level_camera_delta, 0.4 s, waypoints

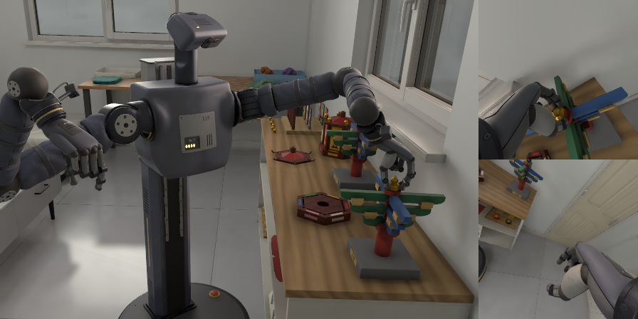R -310 363 815, 0 100 -1, 94 0 -34, 29, tips 15 16 125, 15 77 126, 7 43 74, -10 40 66, -22 39 59. L 427 444 1034, 0 100 0, -100 0 -9, 24, tips 17 -27 124, 24 -65 125, 6 -68 125, -10 -40 65, -21 -39 59. Base. Camera 694, 1 35 94, 100 -3 0

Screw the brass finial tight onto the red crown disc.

R500499501500500500500t500500500m500500500r500500500l500500499 L501500502500593500484t498490498i499505499m500502499r500499497l500500497 B500500500
